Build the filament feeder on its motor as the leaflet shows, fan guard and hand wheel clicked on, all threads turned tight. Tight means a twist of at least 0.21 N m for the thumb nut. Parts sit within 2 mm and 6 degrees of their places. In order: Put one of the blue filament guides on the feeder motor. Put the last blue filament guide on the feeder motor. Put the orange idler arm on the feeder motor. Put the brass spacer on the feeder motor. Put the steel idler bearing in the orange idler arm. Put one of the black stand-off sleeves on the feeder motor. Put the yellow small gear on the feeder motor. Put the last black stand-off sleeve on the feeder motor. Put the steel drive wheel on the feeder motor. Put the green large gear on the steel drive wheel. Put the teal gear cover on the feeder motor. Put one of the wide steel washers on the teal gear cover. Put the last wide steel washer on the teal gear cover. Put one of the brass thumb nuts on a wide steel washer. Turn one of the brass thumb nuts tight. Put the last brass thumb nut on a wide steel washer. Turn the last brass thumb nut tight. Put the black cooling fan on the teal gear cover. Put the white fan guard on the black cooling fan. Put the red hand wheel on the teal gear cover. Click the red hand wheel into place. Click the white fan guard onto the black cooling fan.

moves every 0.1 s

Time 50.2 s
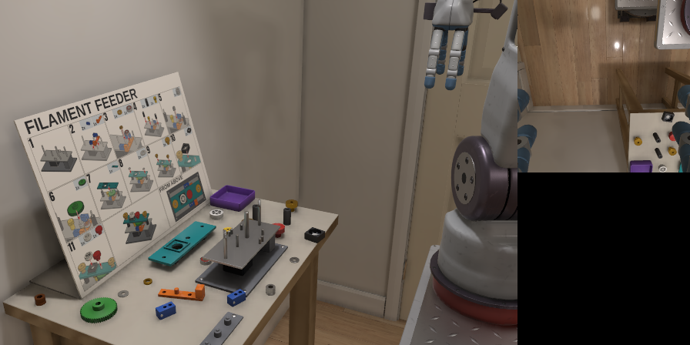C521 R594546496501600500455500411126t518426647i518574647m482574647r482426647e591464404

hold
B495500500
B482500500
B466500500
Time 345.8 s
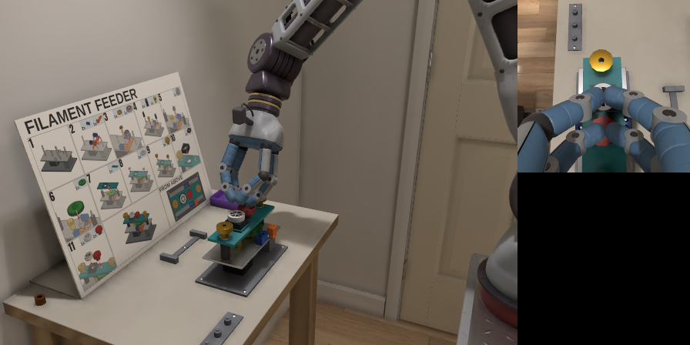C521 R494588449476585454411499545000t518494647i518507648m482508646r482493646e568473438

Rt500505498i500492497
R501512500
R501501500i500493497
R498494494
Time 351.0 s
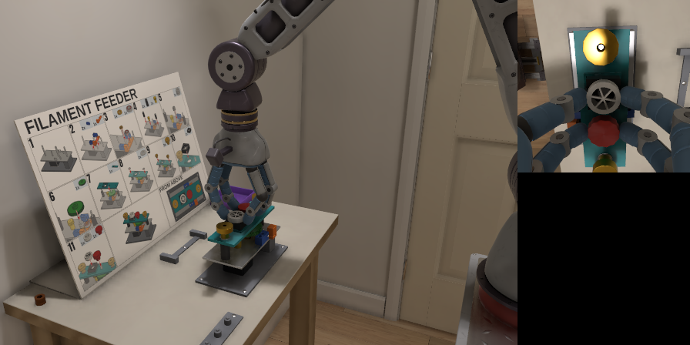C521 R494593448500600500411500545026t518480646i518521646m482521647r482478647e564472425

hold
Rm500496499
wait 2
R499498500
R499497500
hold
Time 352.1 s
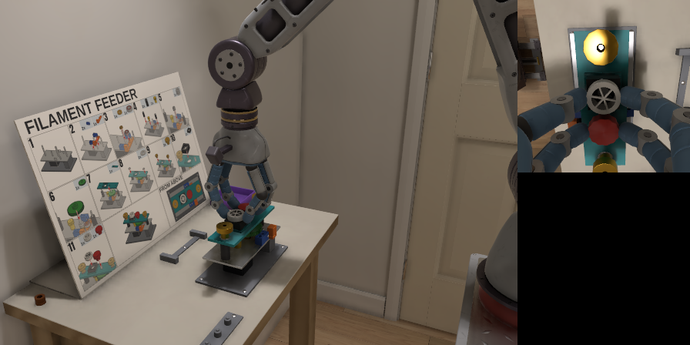C521 R494593447500600500411500545025t518480646i518521647m482521647r482479647e565472425

R500503500
hold
hold
hold
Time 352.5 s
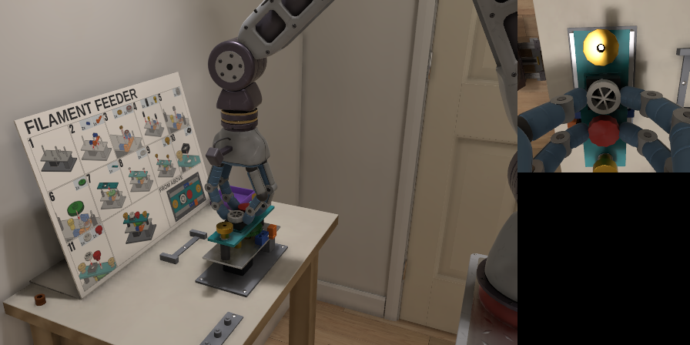C521 R494593447500600500411500545025t518480646i518521647m482521646r482479647e564472425

Ri500495499r500505499
Rt500502500i500498500m500498500r500502500
Rt500499500i500501500m500501500r500499500
hold
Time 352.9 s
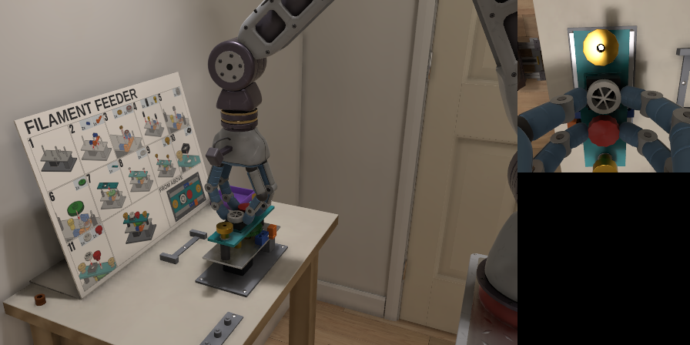C521 R494593447500600500411500545026t518479647i518522647m482521647r482478647e564472425

Rt500499500m500501500r500499500
Rt500499500i500501500m500501500r500499500
Rt500498500i500502500m500502500r500498500
Rt500496500i500505500m500505500r500496500
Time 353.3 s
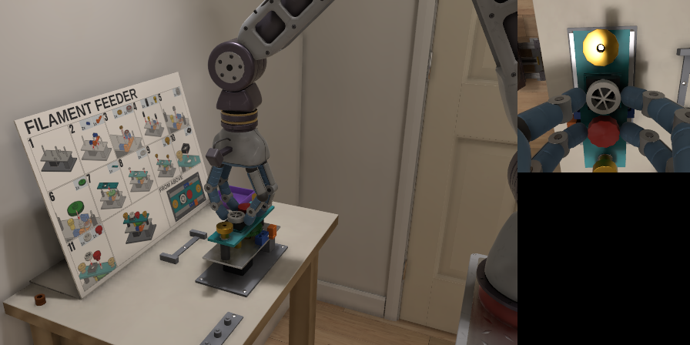C521 R494593447500600500411500545030t518477647i518523647m482523647r482476647e564472425

Rt500496500i500504500
Rt500497500
hold
Rt500499500
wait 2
R500486499t500498500i500502500m500502500r500498500
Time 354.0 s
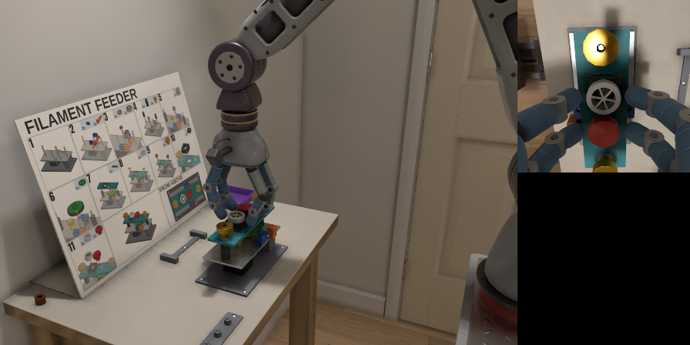C521 R494593447500600500411500545038t518473647i518527647m482527647r482473647e564472425

R499471497t500494500i500506500m500506500r500494500
R498458487t500491500i500509500m500509500r500491500
R497456477t500490500i500511500m500511500r500489500
R496455466t500489500i500512500m500511500r500489500
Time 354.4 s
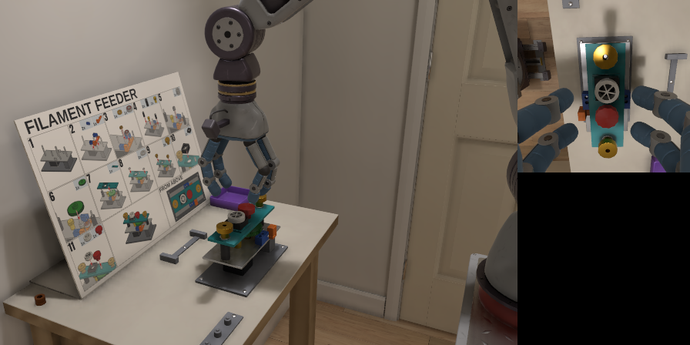C521 R493579443500600500411500545054t518465647i518535647m482535647r482465647e572469421

R495459462t500489500i500512500m500512500r500488500
R496467465t500489500i500512500m500512500r500488500
R497476474t500489500i500512500m500512500r500488500
R498487486t500489500i500512500m500512500r500488500
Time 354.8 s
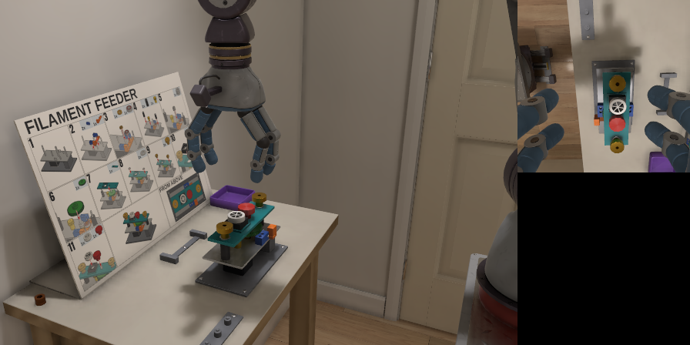C521 R491565429500600500411500545082t518451647i518549647m482549647r482451647e578467416

Rt500491500i500509500m500509500r500491500
hold
hold
hold
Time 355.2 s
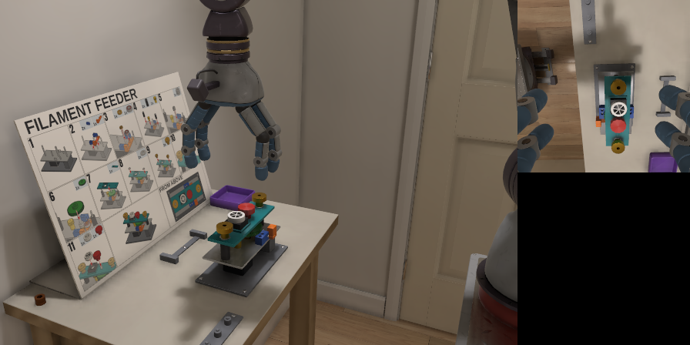C521 R491563428500600500411500545099t518442647i518557647m482557647r482443647e578467416

hold
hold
hold
hold
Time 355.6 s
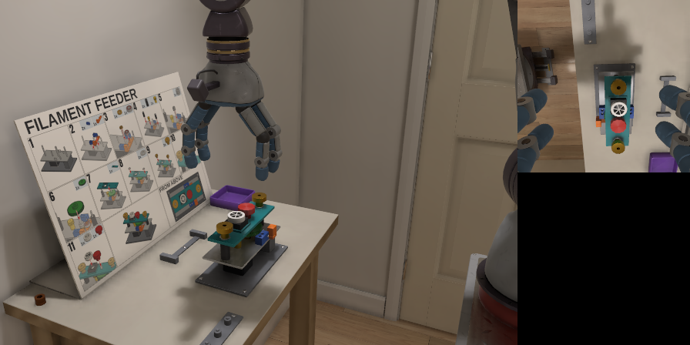C521 R491563428500600500411500545099t518442647i518557647m482557647r482443647e578467416

hold
hold
hold
hold
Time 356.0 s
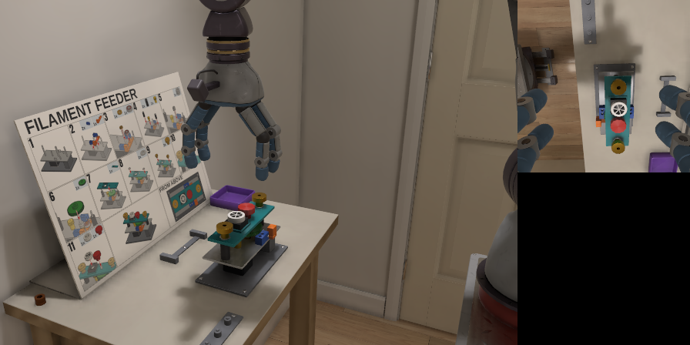C521 R491563428500600500411500545099t518442647i518557647m482557647r482443647e578467416

done
